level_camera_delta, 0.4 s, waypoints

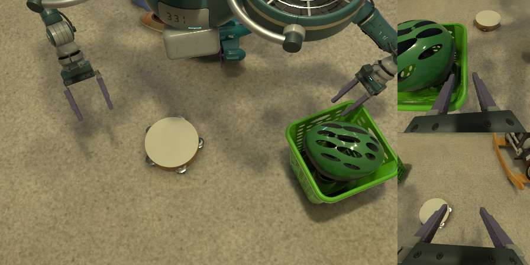R -353 996 510, 24 77 -60, -93 0 -37, 80. L 380 1108 563, -57 77 -29, -44 0 90, 42. Camera 1344, -5 92 40, 100 5 0

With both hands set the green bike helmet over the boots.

R501500500 L497460507500501500503
